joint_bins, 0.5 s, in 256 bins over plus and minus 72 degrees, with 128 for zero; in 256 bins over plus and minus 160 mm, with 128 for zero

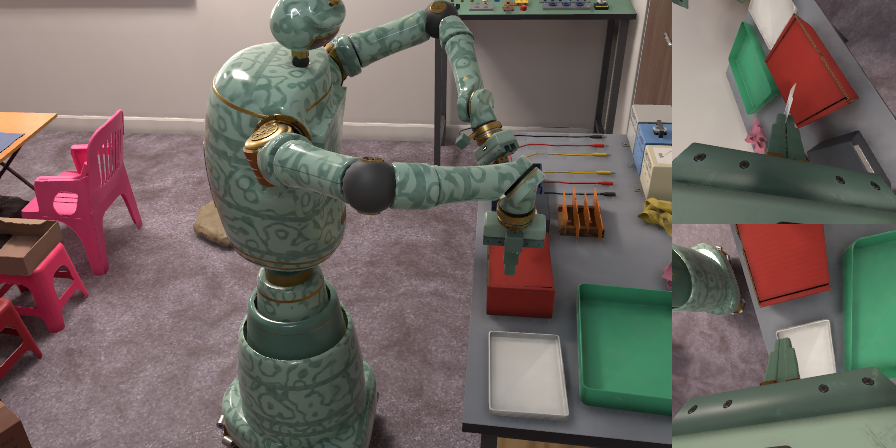R joints 117 47 -118 88 135 -87 -30, 540 -285 167, -1 11 -99, 100 0 -1, 0. L joints 119 23 -122 106 71 -29 -32, 548 -17 193, 43 -57 -70, -42 56 -71, 0. Torso joints 297. Base. Camera 476 -1497 1030, -19 83 -53, 98 18 -6

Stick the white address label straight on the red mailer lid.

128 128 128 128 128 128 128 0 104 120 155 93 211 110 16 0 128 128 128 128
